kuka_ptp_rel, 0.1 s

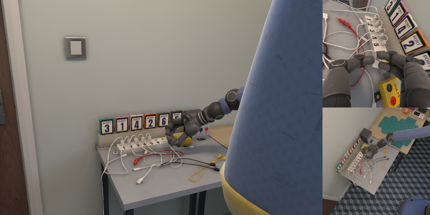R joints 19 55 -39 79 -24 2 108, 854 -504 69, 69 39 -61, 70 -59 41, 5, tips 0 -15 158, 15 10 158, -15 16 160. Torso joints 936. Base. Camera 48 349 602, 67 -67 -31, -70 -72 4

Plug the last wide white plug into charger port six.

PTP_REL {A1 -2.56, A2 -2.24, A3 1.82, A4 0.86, A5 6.73, A6 -2.95, A7 2.51}
GRIP(0.0)
